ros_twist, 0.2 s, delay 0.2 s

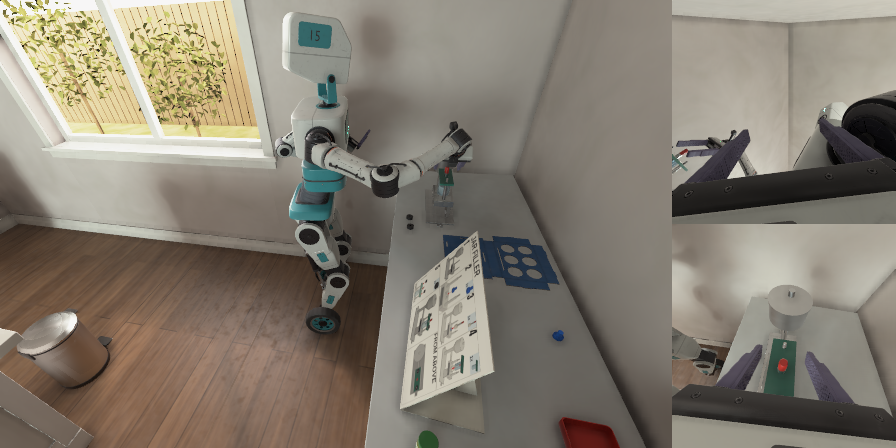R 560 -99 237, 10 70 -71, 99 -14 0, 80. L 179 189 328, 43 -46 77, -79 22 58, 128. Base. Camera 233 -1278 823, -10 79 -60, 99 8 -6

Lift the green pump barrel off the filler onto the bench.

right_twist: {linear: {x: 0.001, y: -0.001, z: -0.080}, angular: {x: 0.00, y: 0.00, z: 0.00}}
right_gripper: {position: 0.080}
left_twist: {linear: {x: 0.000, y: 0.000, z: 0.000}, angular: {x: 0.00, y: 0.00, z: 0.00}}
left_gripper: {position: 0.128}
cmd_vel: {linear: {x: 0.000, y: 0.000}, angular: {z: 0.00}}
